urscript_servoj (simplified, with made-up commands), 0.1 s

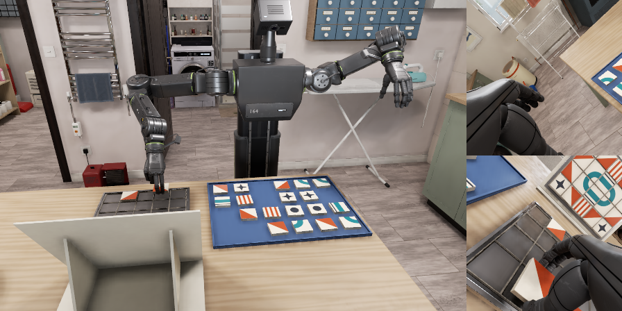R joints 105 102 -121 122 61 -44 30, 406 -426 908, -1 0 -100, 100 1 -1, 46, tips 12 9 105, 20 67 105, 5 67 105, -9 35 47, -18 35 43. L joints 9 113 18 123 100 -70 41, 417 323 1187, 0 0 -100, -100 -1 0, 81, tips 13 10 103, 18 -89 104, 3 -90 105, -11 -90 102, -24 -88 86. Torso joints 716. Base. Camera 1355 -296 1475, -89 11 -44, 12 99 0
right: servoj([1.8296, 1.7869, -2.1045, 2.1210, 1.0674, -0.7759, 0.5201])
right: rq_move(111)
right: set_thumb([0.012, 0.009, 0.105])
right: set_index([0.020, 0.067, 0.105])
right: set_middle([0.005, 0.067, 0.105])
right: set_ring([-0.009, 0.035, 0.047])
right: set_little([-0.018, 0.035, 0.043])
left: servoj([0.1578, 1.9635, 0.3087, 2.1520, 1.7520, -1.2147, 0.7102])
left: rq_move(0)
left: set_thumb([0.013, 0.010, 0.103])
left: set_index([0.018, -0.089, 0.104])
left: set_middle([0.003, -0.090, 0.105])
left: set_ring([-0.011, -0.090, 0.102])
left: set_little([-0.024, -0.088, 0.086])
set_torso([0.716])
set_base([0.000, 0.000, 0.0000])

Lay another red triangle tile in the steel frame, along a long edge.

right: servoj([1.8298, 1.7875, -2.1040, 2.1262, 1.0638, -0.7790, 0.5254])
right: rq_move(157)
right: set_thumb([0.013, 0.021, 0.104])
right: set_index([0.019, 0.061, 0.104])
right: set_middle([0.005, 0.061, 0.104])
right: set_ring([-0.009, 0.036, 0.047])
set_base([0.000, 0.000, -0.0001])
